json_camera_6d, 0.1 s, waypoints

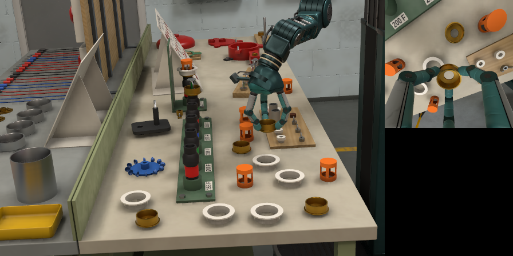R 203 -14 1599, 7 94 35, 86 -24 46, 44, tips 0 -30 152, 26 15 152, -27 15 152. Base. Camera 668, -7 -93 -35
{"arm": {"position": [0.203, -0.014, 1.599], "rotation": [-0.510, -0.265, 0.818, 0.857, -0.236, 0.458], "gripper": 0.044, "thumb": [0.000, -0.030, 0.152], "index": [0.026, 0.015, 0.152], "middle": [-0.027, 0.015, 0.152]}, "base": [0.000, 0.000, 0.000]}

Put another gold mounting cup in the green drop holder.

{"arm": {"position": [0.129, -0.051, 1.601], "rotation": [-0.472, -0.285, 0.834, 0.879, -0.225, 0.421], "gripper": 0.029, "thumb": [0.000, -0.013, 0.146], "index": [0.007, 0.004, 0.143], "middle": [-0.008, 0.004, 0.143]}, "base": [0.000, 0.000, 0.000]}
